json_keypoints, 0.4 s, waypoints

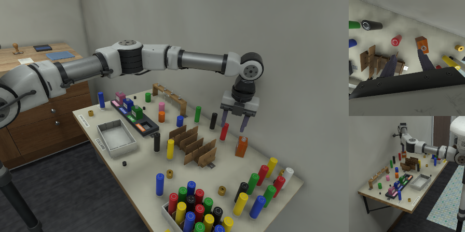R 885 -74 112, 5 5 -100, 69 -73 0, 56. Base. Camera 433 -481 521, 39 73 -56, 90 -43 7
{"arm": {"points": [878.9, -80.6, 231.6, 858.7, -46.9, 112.1, 910.7, -101.7, 111.7]}, "base": [0.0, 0.0, 0.000]}

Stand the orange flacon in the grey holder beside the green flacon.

{"arm": {"points": [911.9, -119.5, 220.6, 891.4, -86.1, 101.1, 946.9, -137.4, 101.1]}, "base": [-0.1, -0.1, 0.000]}
